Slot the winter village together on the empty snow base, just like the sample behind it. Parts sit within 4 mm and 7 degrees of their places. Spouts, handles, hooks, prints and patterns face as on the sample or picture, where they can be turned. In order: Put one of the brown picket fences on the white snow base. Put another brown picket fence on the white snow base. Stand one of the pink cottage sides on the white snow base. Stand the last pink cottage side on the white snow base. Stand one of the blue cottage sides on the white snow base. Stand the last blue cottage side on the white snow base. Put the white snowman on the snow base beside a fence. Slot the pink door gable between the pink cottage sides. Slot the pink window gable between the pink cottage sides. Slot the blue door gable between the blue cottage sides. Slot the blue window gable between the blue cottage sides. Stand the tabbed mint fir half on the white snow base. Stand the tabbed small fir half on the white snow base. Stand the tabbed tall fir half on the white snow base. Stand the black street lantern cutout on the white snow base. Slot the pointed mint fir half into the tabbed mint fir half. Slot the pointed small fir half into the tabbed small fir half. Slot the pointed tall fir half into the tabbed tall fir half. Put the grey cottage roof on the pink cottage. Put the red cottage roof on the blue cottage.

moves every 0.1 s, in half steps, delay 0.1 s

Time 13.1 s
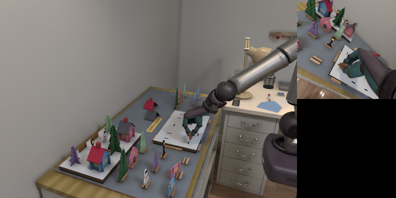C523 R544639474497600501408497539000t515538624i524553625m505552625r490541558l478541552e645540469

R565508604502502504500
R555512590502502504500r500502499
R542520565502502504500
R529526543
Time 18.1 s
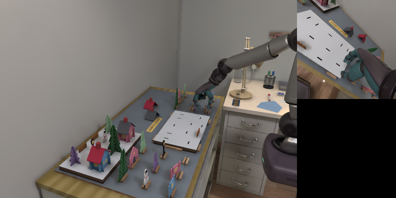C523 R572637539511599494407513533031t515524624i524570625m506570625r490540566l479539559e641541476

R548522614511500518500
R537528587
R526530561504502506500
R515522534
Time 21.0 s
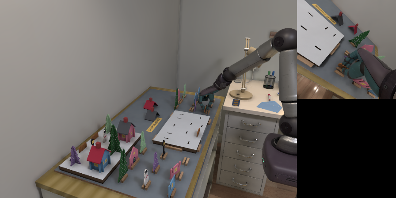C523 R580650562501600500406501535004t515536624i524556625m506553625r490540566l479539560e637545493

R502496500t500499500i500495500m500499500
R504484500t500502499i500499500m500498499
R504468498500500502500t501510497i499497498m500495497r500500498l500501498
R499448482t502517495i498496498m499492496r500500497l501500497
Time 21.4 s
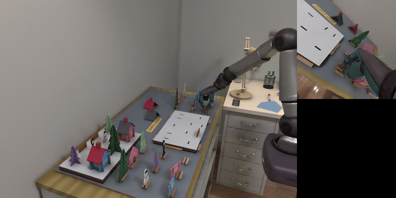C523 R580649562501600500406501535002t515535624i524553626m506551626r490540566l479539560e637545492

R491438458502502504500t502518494i498494497m499492496l501500497
R478442421i498493497m499491495r500500497l501501497
R467456391502504504500i499491497m499490495r500500497l501500497
R460472371502504504500i499492497l500500498
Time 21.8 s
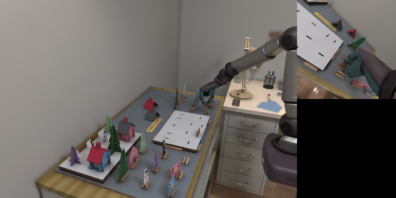C523 R578641555499600501407499536000t515538624i523554625m507551625r490540562l479540556e640542485

R456486359r500500497l500500498
R456494357500504504500
R454502357500504504500r500500497l500501498
R460508369500506504500
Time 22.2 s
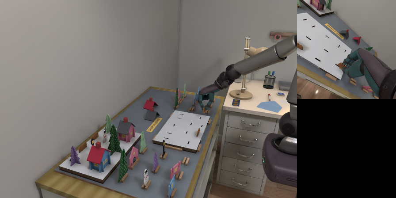C523 R571638534497600501407497538000t515538624i524553625m506551625r491540559l479540553e646540471

R466514385502504504500
R475522415502504504500t501516494m500491495r499501499l500501499
R484526441
R491522468500502502500
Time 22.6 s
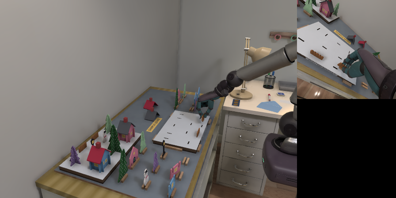C523 R566641517495600502408495540000t516538624i524553625m506551625r490541557l479541552e652540464

Rr500501499l500501499
hold
hold
Rt500516494r500502499
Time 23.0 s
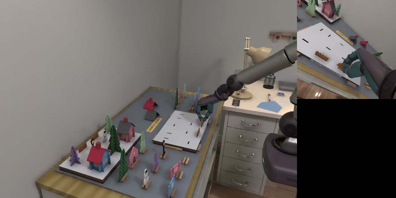C523 R565643514495600502409494540000t516538624i524553625m507551625r490542556l478542551e652540464

hold
hold
hold
R500500502
R500500504
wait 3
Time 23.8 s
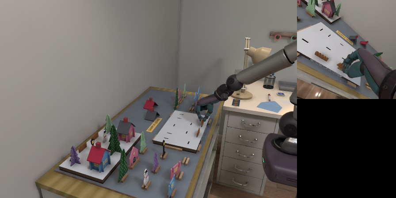C523 R565643514495600502409494540000t516538624i524553625m507551625r490543556l478542551e651540464

hold
R498498500508488498500
R496498498512476496500
R496502498512476496500
R498506498508482498500
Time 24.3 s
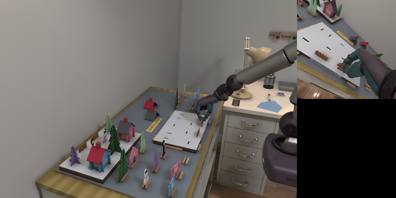C523 R565643514495600505407494536000t516538624i524553625m507551625r490543556l478542551e651540465

R500512500504492500500
R502514500i499494498
hold
R502508500
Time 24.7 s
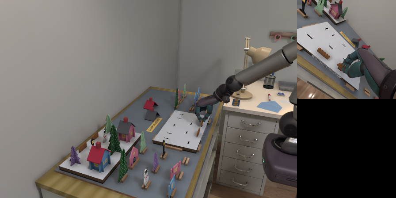C523 R564645514495600508404493529000t516538624i524553625m507551625r490543556l478542551e650540466

R502504500
hold
hold
hold
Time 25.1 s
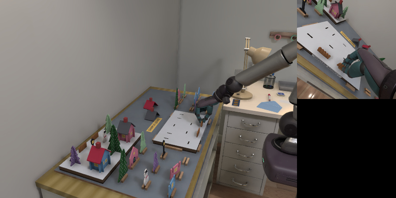C523 R564645514495600508405493529000t516538624i524553625m507551625r490543556l478542551e650540466

R502508500
R502516500
R502524500
R502526500
hold
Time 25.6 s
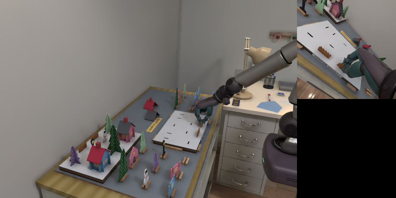C523 R564647514495600508405493529000t516538624i524553625m507551625r490543556l478542551e649540467

hold
hold
R502510500
hold
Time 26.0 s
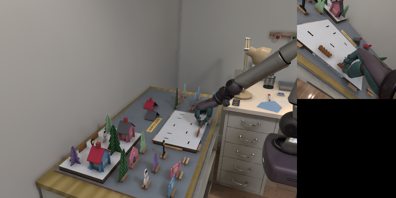C523 R564648514495600508405493529000t516538624i524553625m507551625r490543556l478542551e648540468

hold
hold
R502504500t499512496i499495498m499493497
R502502500t500504499i499498499m499498499
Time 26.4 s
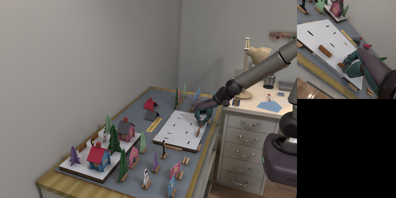C523 R564649514495600508405493529000t516538624i524553625m507551625r490543556l478542551e648540468

R502500500t500499500i500501500m500501500
R500496500t500497500i500503500m500503500
R500482500t500495500i500505500m501505500
R502466504t500484500i500516500m501516500r500498504l500498504
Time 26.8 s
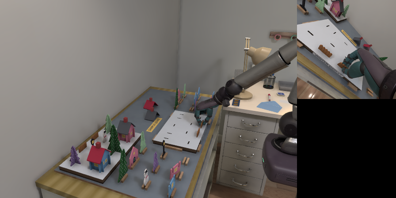C523 R565649514496600508404493529004t516536624i524555625m507553625r490543556l478542551e648540468

R509448518500502500500t500487500i500514500m499516500l500499503
R519438539498504498500t499493500i500509500r500498507l501498506
R532440571496504498500m499504500r500500504l500500503
R543448599496506498500r500500504l500500503
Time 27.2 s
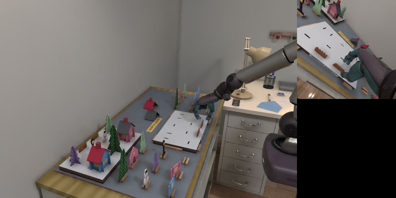C523 R566641517496600508405494530031t515523624i524569625m507569625r490541562l478540556e651540465

R552464622496506498500l500500502
R558476634496506498500r500500502
R562486638496506498500
R562492640496506498500r500499501l500500501
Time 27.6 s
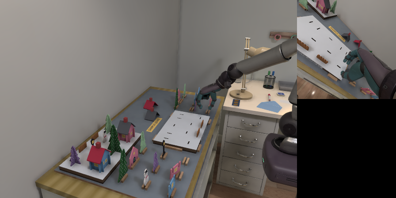C523 R573635535497600505406496533031t515524624i524569625m507570625r490541564l478540558e649540466

R562496640496506498500r500499501
R562500640r500499501
R562504638498506498500l501499501
R562506636498506498500
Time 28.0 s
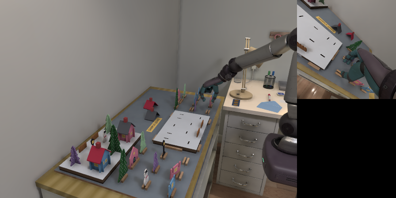C523 R582635557498600503407497536031t515524624i524569625m507570625r490540566l478540559e643541477

R556510624496506498500
R549512610496506500500
R539518585496506500500
R528520561498506498500
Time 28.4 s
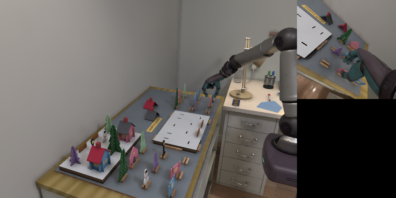C523 R591636576499600501408499539031t515524624i524569625m507570625r490540566l479539560e638544491

R517516535
hold
hold
hold
